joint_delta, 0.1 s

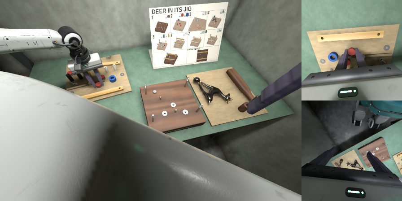R joints 125 50 -94 123 -58 97 -106, 323 -185 319, 0 0 -100, 0 100 0, 128. L joints 80 82 -101 103 -96 70 -110, 380 458 27, 0 0 -100, -74 67 0, 29. Torso joints 363. Base. Head 25 59. Camera 131 29 535, 46 22 -86, 42 -91 0

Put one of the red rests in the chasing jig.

L505503505506502510502471 B500500500
